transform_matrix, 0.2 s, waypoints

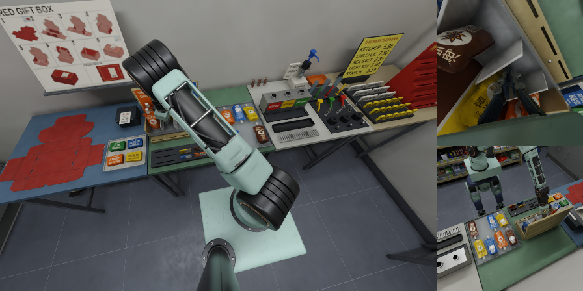R 618 313 56, 33 15 -93, -88 41 -24, 6. Base. Camera -15 121 758, 49 -10 -87, -20 -98 0
matrix: -0.348 -0.879 0.326 0.618 -0.899 0.412 0.151 0.313 -0.267 -0.240 -0.933 0.056; gripper: 0.006
base: 0.000 0.000 0.000

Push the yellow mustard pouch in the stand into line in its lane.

matrix: -0.348 -0.879 0.326 0.618 -0.898 0.412 0.151 0.313 -0.267 -0.241 -0.933 0.057; gripper: 0.008
